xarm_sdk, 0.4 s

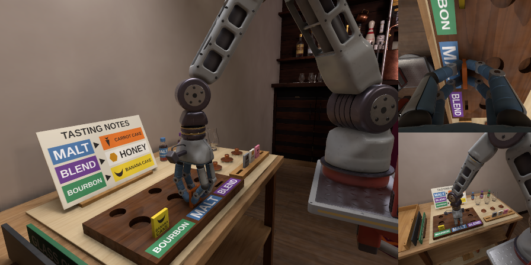R 645 313 61, 1 0 -100, 100 -5 1, 2, tips 18 -9 146, 18 9 146, -18 9 146, -18 -9 146. Base. Camera 361 754 336, 51 -84 -21, -86 -51 -3
arm.set_servo_cartesian([645.1, 313.1, 61.3, 179.7, -0.1, 87.0])
arm.set_gripper_position(13)
arm.move_thumb(18.4, -8.9, 146.1)
arm.move_index(18.4, 9.1, 146.0)
arm.move_middle(-18.4, 9.5, 145.8)
arm.move_ring(-18.4, -8.6, 145.9)
base.move(0.0, 0.0, 0.0)

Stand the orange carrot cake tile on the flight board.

arm.set_servo_cartesian([645.3, 313.0, 60.4, 179.6, -0.2, 87.1])
arm.set_gripper_position(41)
arm.move_thumb(18.4, -11.3, 145.8)
arm.move_index(18.4, 11.4, 146.2)
arm.move_middle(-18.4, 11.7, 145.9)
arm.move_ring(-18.4, -10.8, 146.0)
